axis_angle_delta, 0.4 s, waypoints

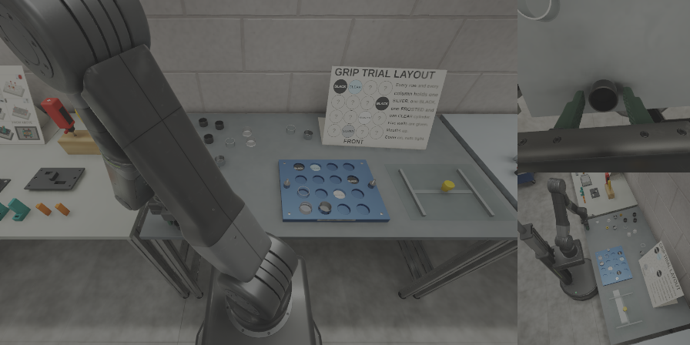R 275 241 26, 0 0 -100, 0 -100 0, 52. Base. Head 0 49. Camera -92 2 670, 66 0 -75, 0 -100 0

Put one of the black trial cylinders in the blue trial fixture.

position: -0.1 0.0 0.3; rotation: -0.98 0.19 -0.04 0.1; gripper: 3.4
base: 0.0 0.0 0.0
head: -0.1 0.0
